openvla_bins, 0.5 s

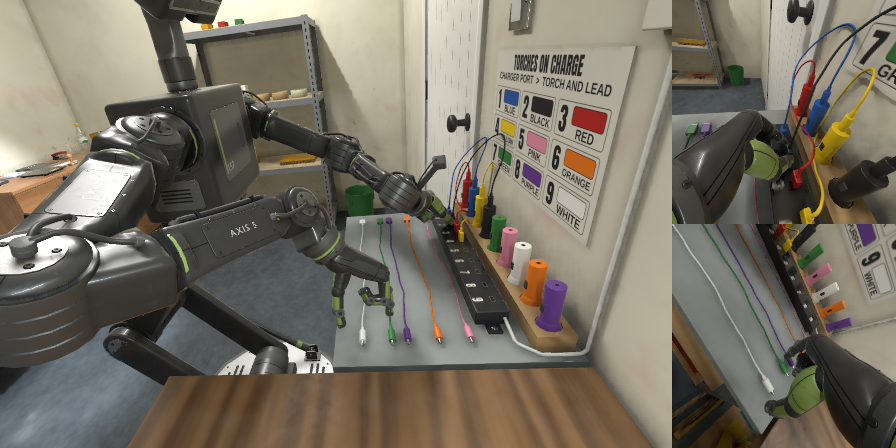R 51 155 573, 10 98 20, 95 -15 26, 49, tips 15 3 124, 15 91 126, 7 43 74, -10 40 66, -21 39 60. L 289 -12 845, 77 56 30, 1 45 -89, 2, tips 14 -37 123, 16 -61 126, 7 -45 63, -10 -43 56, -22 -41 51. Base. Camera 1241, -11 -89 -44

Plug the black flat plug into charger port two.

129 128 128 128 128 128 130 128 128 128 128 128 128 128 128 128 128 128 128 128 128 128 127 115 124 128 128 128 0 129 127 127 128 128 128 128 128 128 128 128 128 128 128 128 128 128 128
